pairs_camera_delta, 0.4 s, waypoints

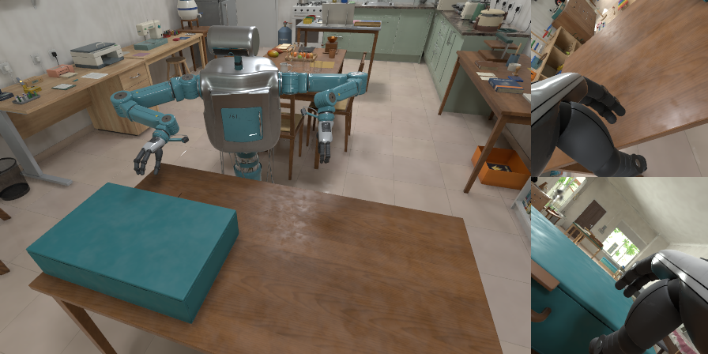R -442 -21 1094, -17 99 5, -27 0 -96, 69, tips 15 5 124, 21 89 125, 4 89 125. L 228 -88 1174, 2 80 60, -3 -60 80, 57, tips 15 -11 124, 21 -83 125, 4 -83 125. Base. Camera 1592, -2 -80 -60

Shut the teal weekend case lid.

R: position x=+6 y=-35 z=+12 rotation rx=+10.9 ry=+1.9 rz=-2.9 grip=+8 thumb thumb_x=+0 thumb_y=-5 thumb_z=+0 index index_x=+0 index_y=+3 index_z=+0 middle middle_x=+0 middle_y=+4 middle_z=+0 | L: position x=+0 y=+0 z=+0 grip=+1 thumb thumb_x=+0 thumb_y=+0 thumb_z=+0 index index_x=+0 index_y=+1 index_z=+0 middle middle_x=+0 middle_y=+0 middle_z=+0 | base forward=+0 left=+0 turn_left=+0.0
